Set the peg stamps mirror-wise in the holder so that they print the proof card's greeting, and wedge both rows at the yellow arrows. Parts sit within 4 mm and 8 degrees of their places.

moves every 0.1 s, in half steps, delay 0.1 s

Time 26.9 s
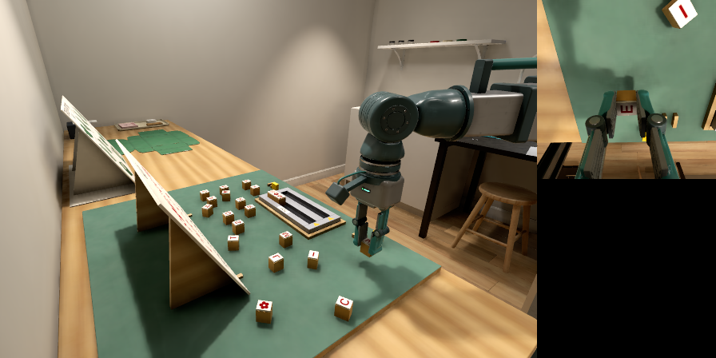C522 R544576362500600499438501578021e569518362

R418498625502392501500
R418500625502390501500
R418500625500390500500
R418500625499390502500
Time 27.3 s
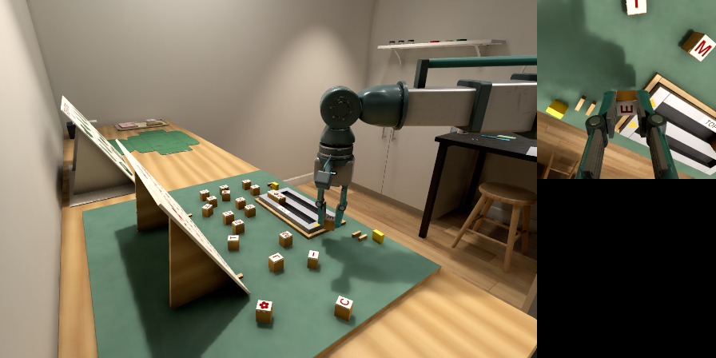C522 R530575383500600500404500529021e555518379

R419500621499392502500
R428502611501402502500
R439502593502416501500
R457504565502442501500
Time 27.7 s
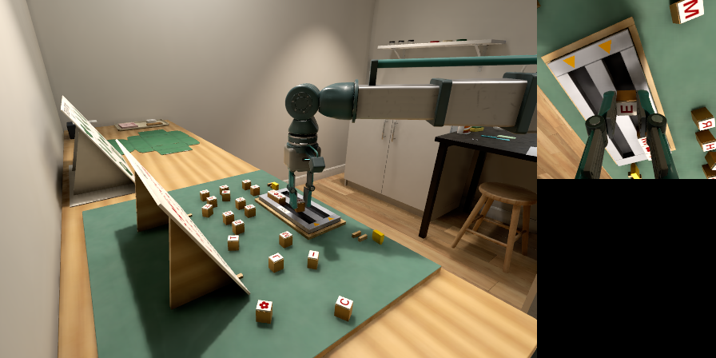C522 R516576405500600499407500463021e538518400

R475506537502466501500
R489506516
R496504505500494500500
hold
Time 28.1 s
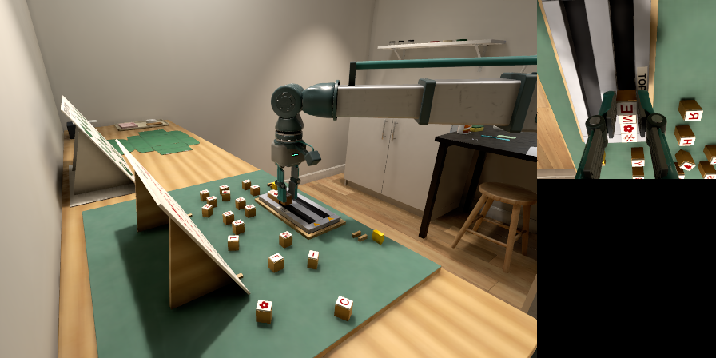C522 R511576411500600500416500445021e535519404

hold
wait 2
R499502502
R496504505
R496508505
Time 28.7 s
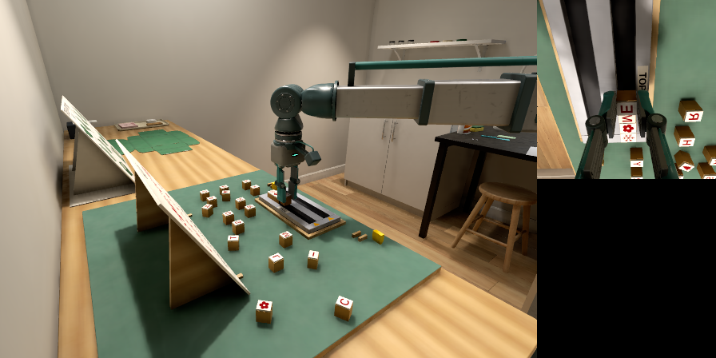C522 R511577411500600500417500444021e535519404

R496512505
R497514503
R497514503
R497512503
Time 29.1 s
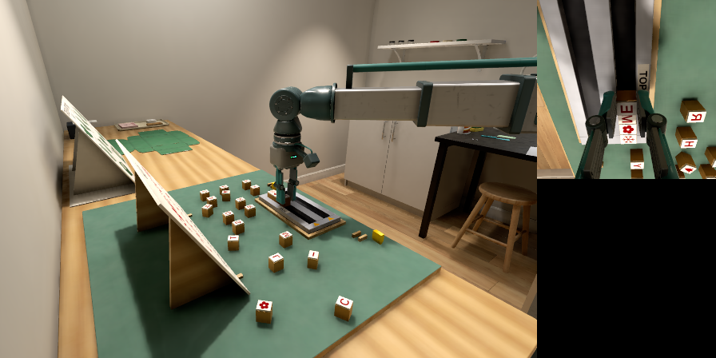C522 R511578412500600500417500444021e534521405

R499510504
R499506502500500500511
hold
hold
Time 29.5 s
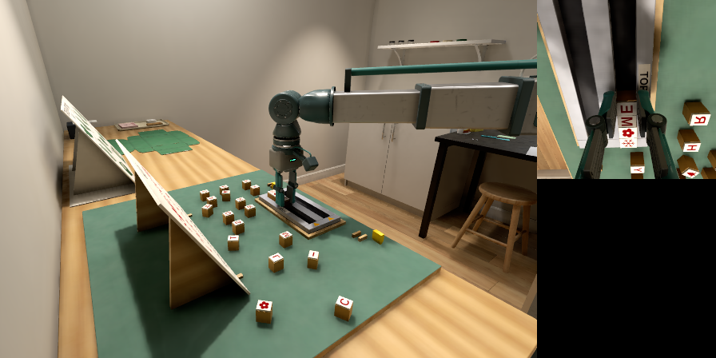C522 R510580413500600500417500444021e534522405

hold
hold
hold
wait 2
R500480500
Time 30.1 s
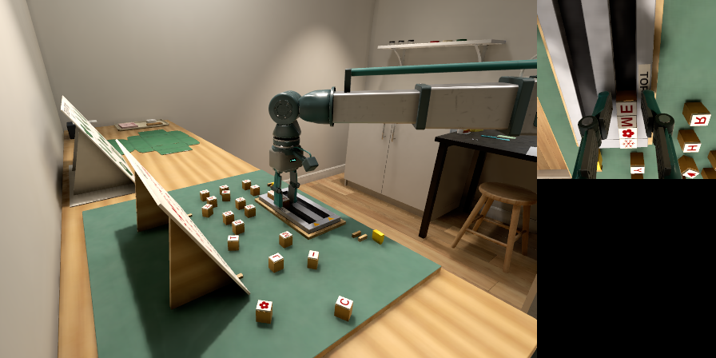C522 R510580413500600500417500444032e534522405

R496462499
R481450495
R460456487
R421480477
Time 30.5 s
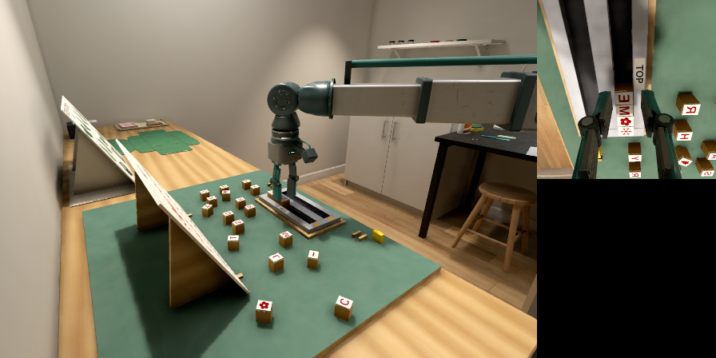C522 R509574412500600500417500444032e533518405

R393508467
R392526469
R414532474
R450522484
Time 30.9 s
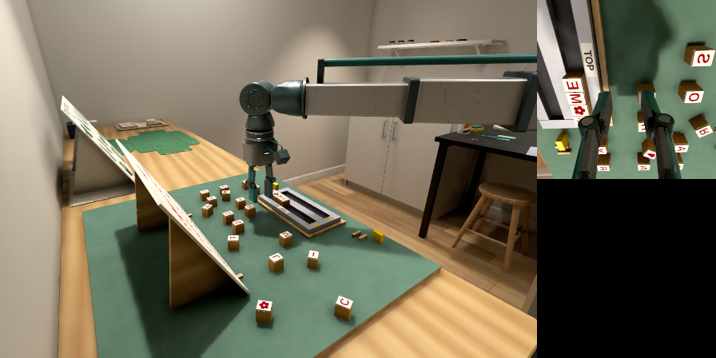C522 R491576407500600500417500444032e515518401

R477512492
hold
hold
hold
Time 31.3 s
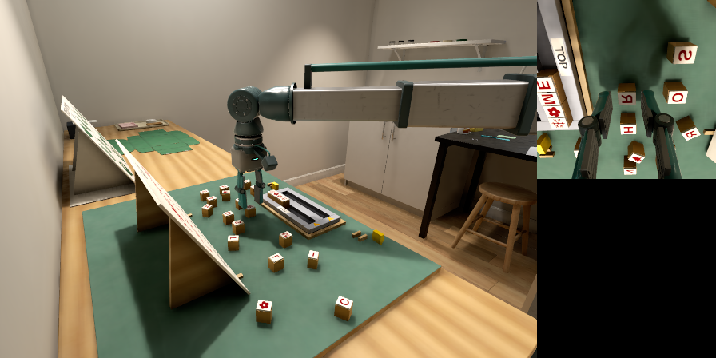C522 R488577406500600500417500444032e513520400

R500512500
R500524500
R500530500
R500526500500502500480
R500516500
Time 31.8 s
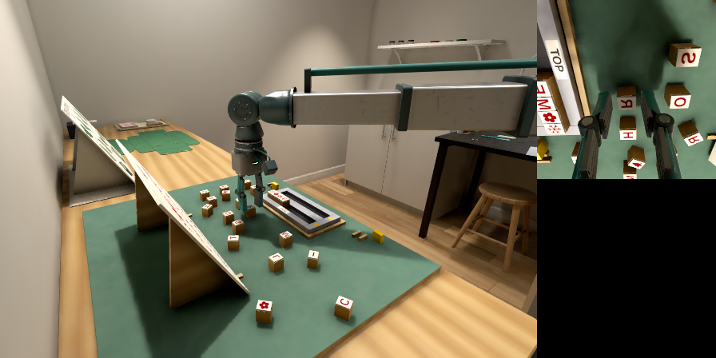C522 R488581406500600500417500444032e513523400

hold
hold
hold
hold
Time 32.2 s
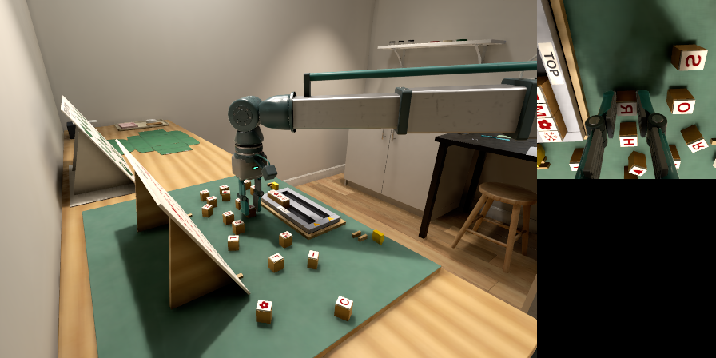C522 R488582406500600500416500445021e513524400

R502496501
R516478502
R536456504
R573438505
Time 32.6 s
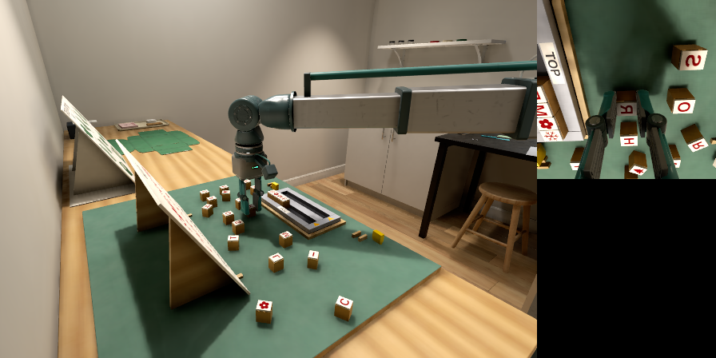C522 R490581406500600500416500445021e515522400

R604434506500498500500
R617452505
R609476505
R578504503
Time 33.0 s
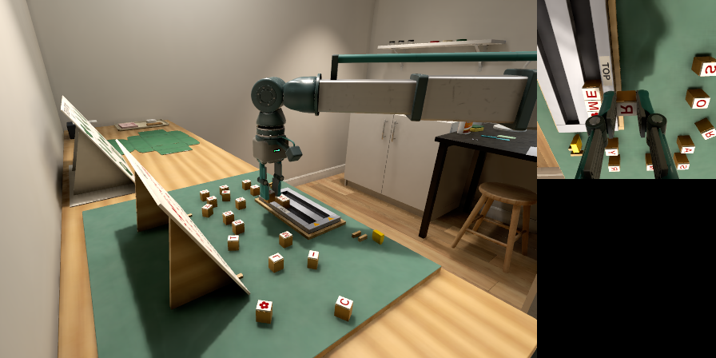C522 R506571407500600500417500444021e532514401

R545522502
R518532503
R506532502
R502524501
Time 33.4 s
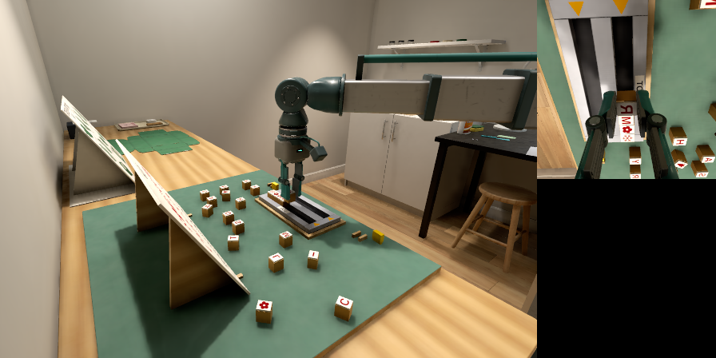C522 R514574407500600500417500444021e538518401

hold
R500504500
hold
hold
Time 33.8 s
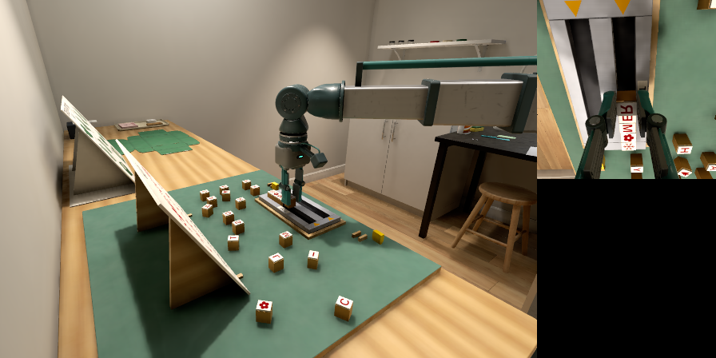C522 R514576408500600500417500444021e538519401

R499502502
R497504503
R496506505
R496510505
R496512505
R497514503
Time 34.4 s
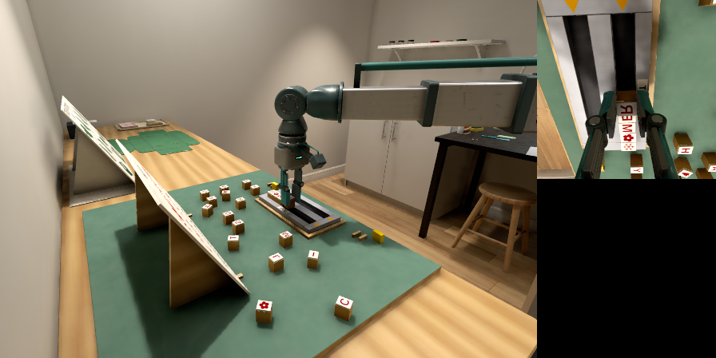C522 R513578408500600500417500444021e537520402

R497514503
R499512504
R499508502500500500510
R499504502500500500508
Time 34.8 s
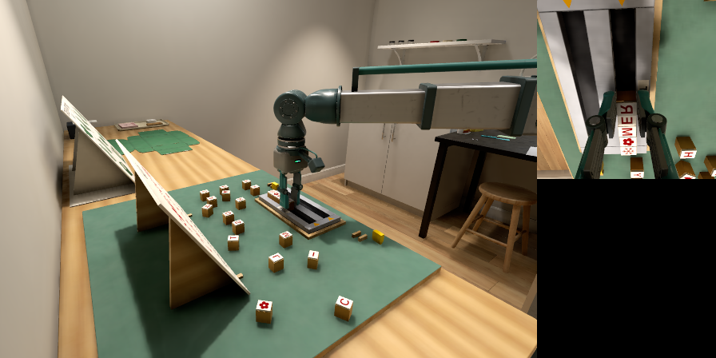C522 R513580409500600500417500444021e537522402

hold
hold
hold
hold
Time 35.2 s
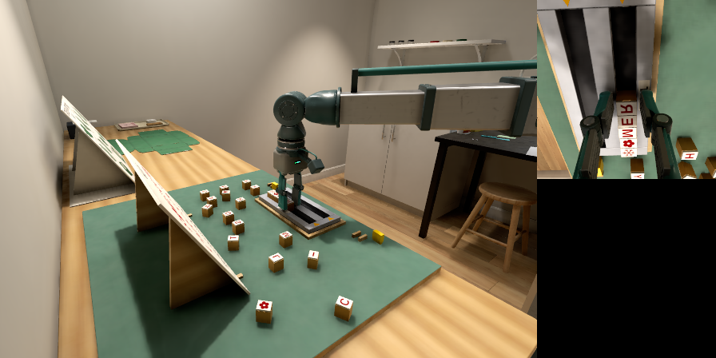C522 R513580409500600500417500444029e537522402

R501482498
R498464499500502500500
R490454499500514500500
R477458500500534500500
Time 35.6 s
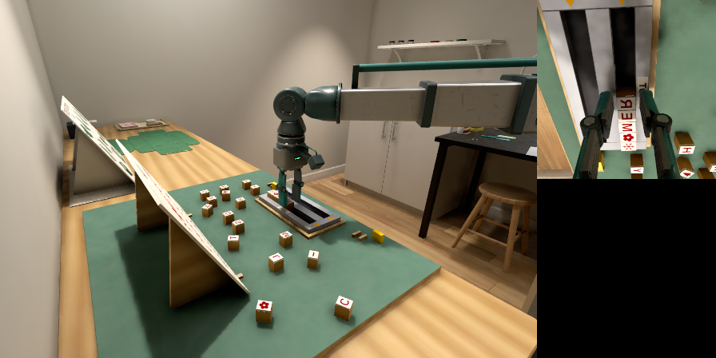C522 R513577409500600500416500445029e537520402

R452474499500566500500
R432486500500594500500
R415496500500616500500
R407500500500628500500
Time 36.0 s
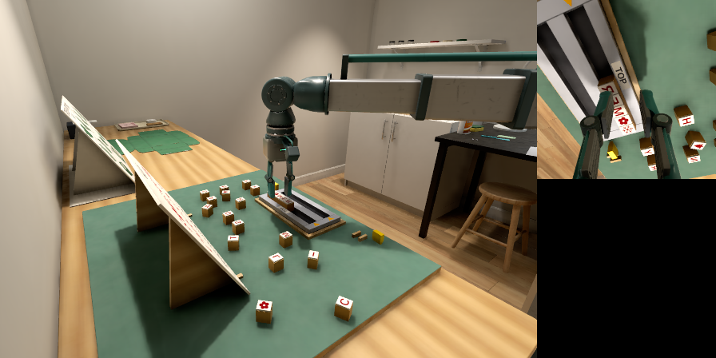C522 R503572409500600500401500489029e527515402

R403500498500634500500
R401500498500638500500
R401500498500638500500
R403500498500638500500
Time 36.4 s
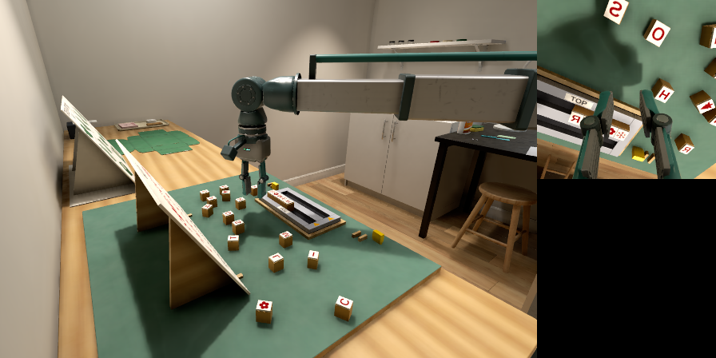C522 R489572409500600500416500554029e515515403

R403500498500638500500
R403502498500638500500
R405510499500634500500
R411520499500626500500
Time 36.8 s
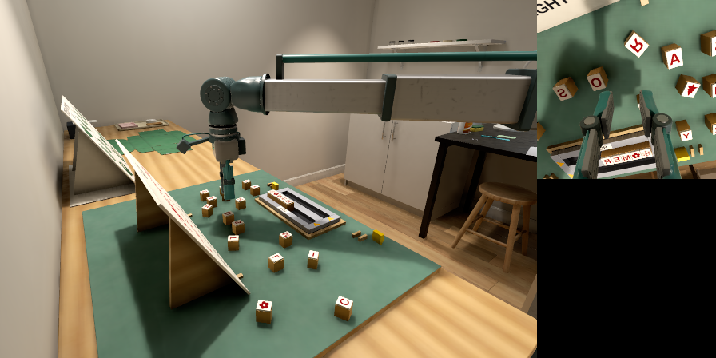C522 R470573408501600500488500599029e494516403

R428526499502602501500
R449528498502574501500
R471520498499544502500
hold
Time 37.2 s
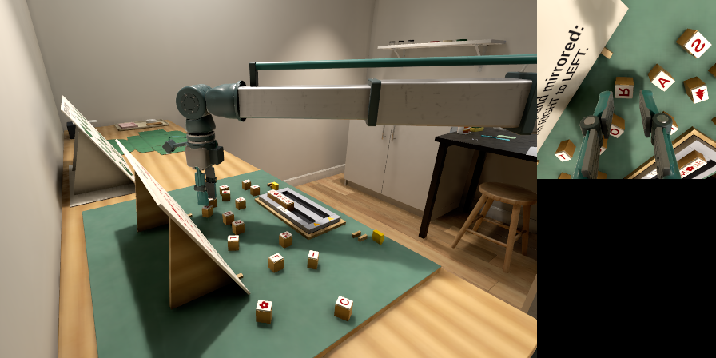C522 R461577408501600500534500594029e486519403

hold
hold
hold
R499512502
R499524502
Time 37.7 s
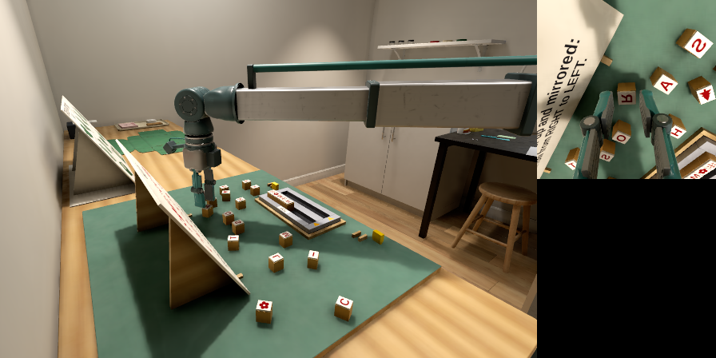C522 R460577408500600500539501592029e485520403

R498530501
R498526499500500500483
R500516500
hold
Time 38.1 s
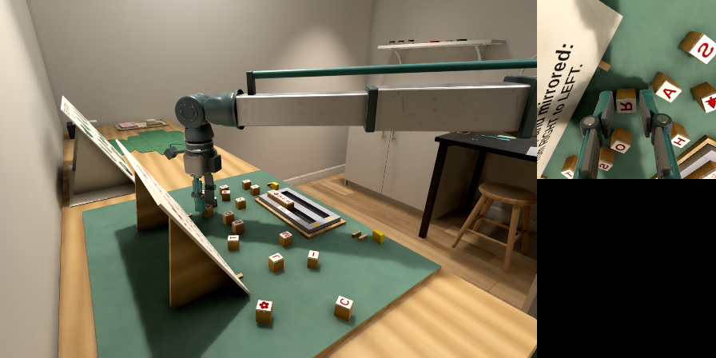C522 R460581408500600500539501592029e484524403

hold
hold
hold
R502498501500498500500
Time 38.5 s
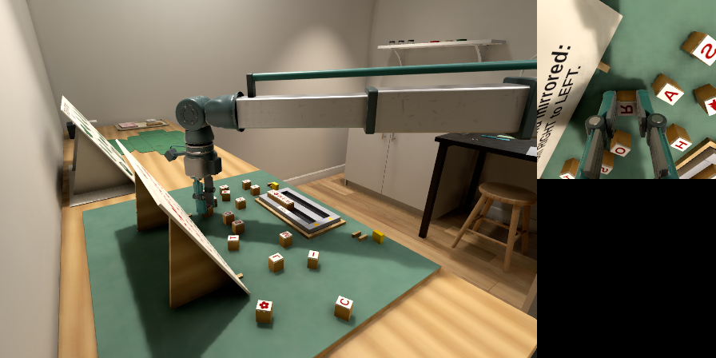C522 R460582408500600499539501592021e484524403

R511480499500484500500
R525456499500466500500
R551434495500436500500
R574428493502406501500
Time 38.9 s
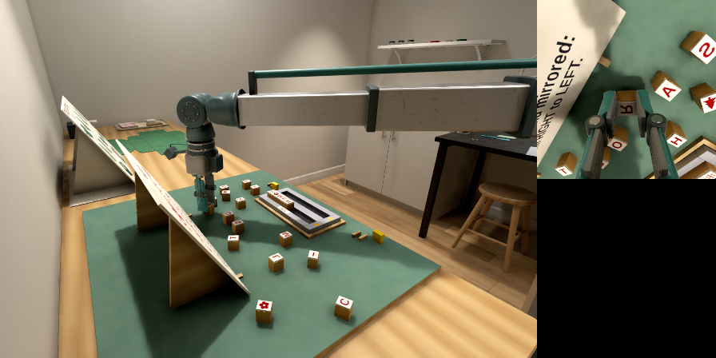C522 R462578408500600499528501596021e488519403

R591444492502384501500
R600468492501372498500
R602490492501366498500
R602498492501362498500
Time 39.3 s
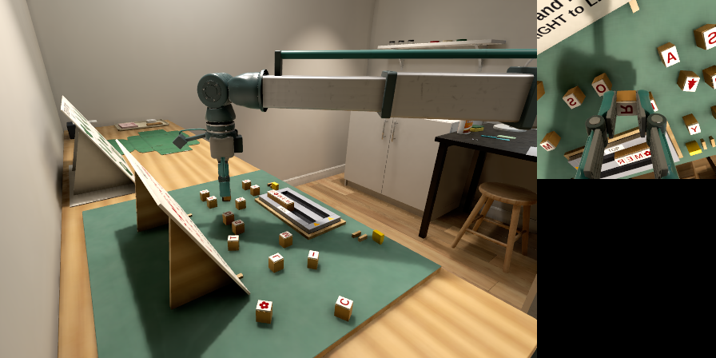C522 R477570407500600500464500593021e504513401

R604498491500362500500
R604498491500362500500
R604500491500362500500
R604500491500364500500
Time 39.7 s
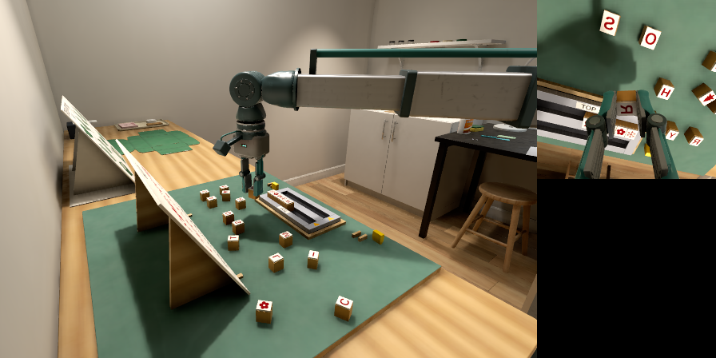C522 R494569406500600500409500541021e521513399

R602502492501366498500
R595504493501374498500
R576516494500398500500
R555530494500426500500
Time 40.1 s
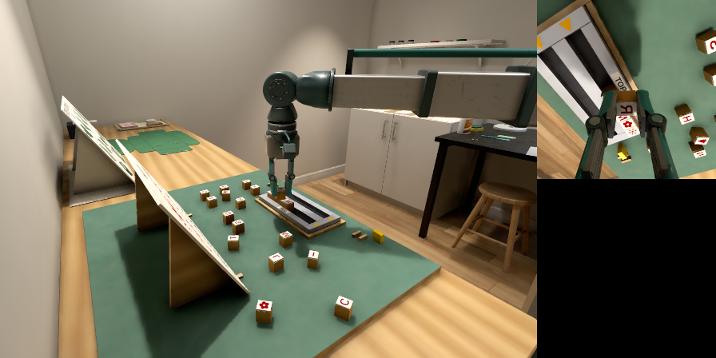C522 R509570404500600500403500475021e533513398

R532538496500456500500
R515538498
R504526499
R500512500
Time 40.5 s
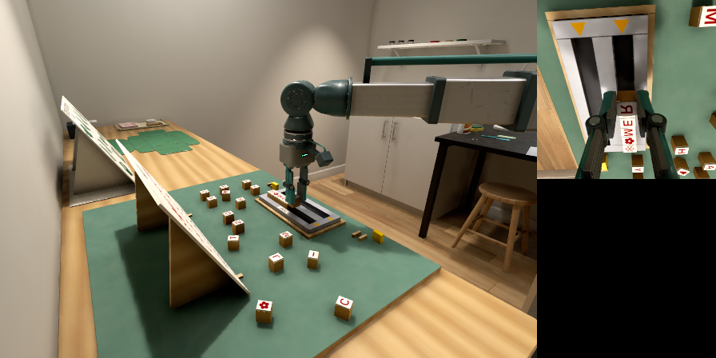C522 R516575404500600500416500445021e540518397

hold
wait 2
R499502502
R496504505
R496508505
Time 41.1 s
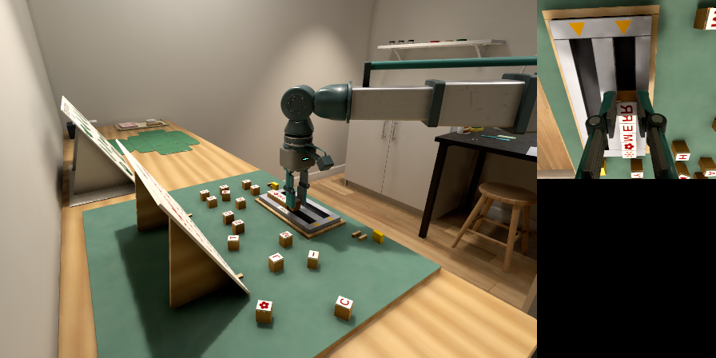C522 R516577404500600500417500445021e540519397

R496512505
R497514503
R497514503
R497514503
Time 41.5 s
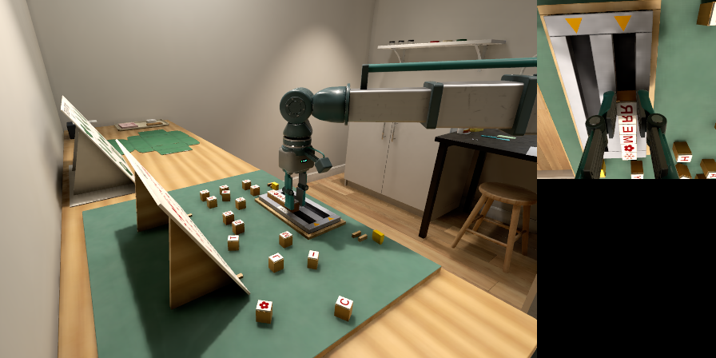C522 R516579405500600500417500445021e540521398

hold
R499506502500500500511
hold
hold
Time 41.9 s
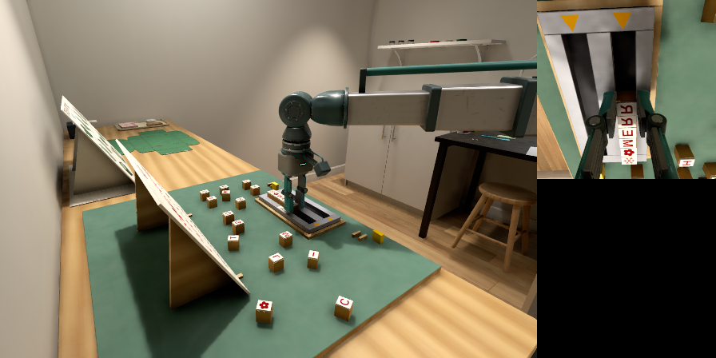C522 R515580405500600500417500445021e539522398

hold
hold
hold
R497480503
R491460510
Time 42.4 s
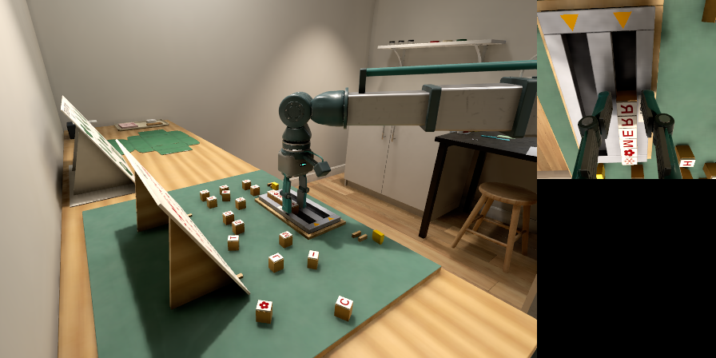C522 R515580405500600500417500445032e539522399

R474450534
R455454560
R430470591
R414486611
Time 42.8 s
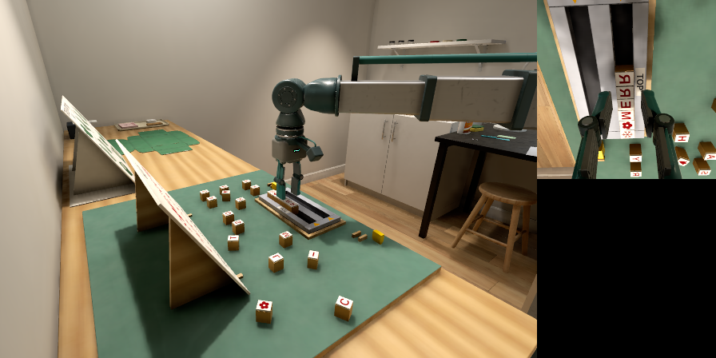C522 R509572414500600500417500445032e533515406

R407508620
R408524618
R426532596
R446532568
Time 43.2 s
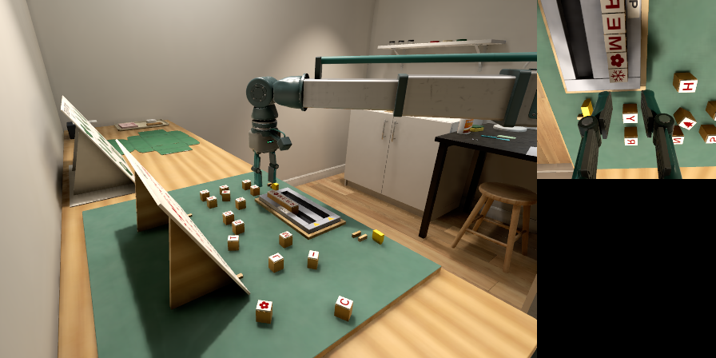C522 R495574431500600500417500445032e521516420

R471522540
hold
hold
hold
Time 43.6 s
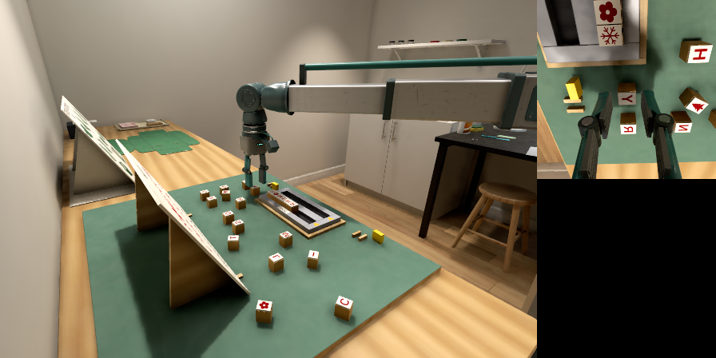C522 R490577437500600500417500445032e513520428

hold
R500514500
R500524500
R500530500
R500526500500500500480
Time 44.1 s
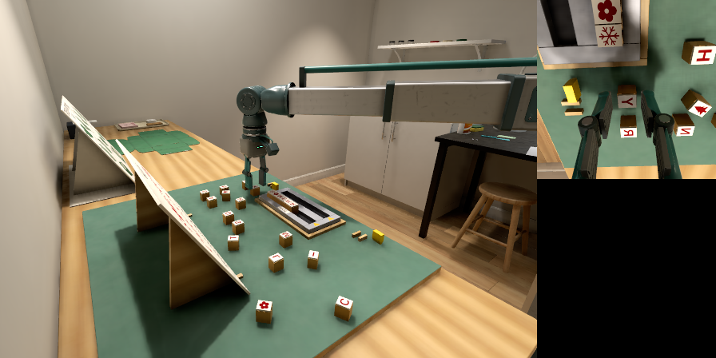C522 R490580437500600500417500445032e513522428

R501516498
hold
hold
hold
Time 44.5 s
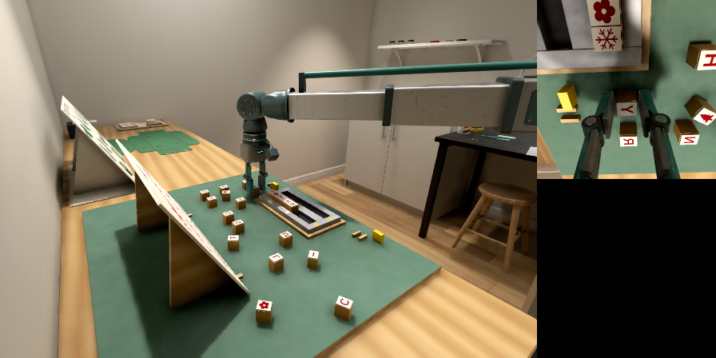C522 R490582437500600500417500445022e513524428

hold
R501496498
R508478488
R519456474
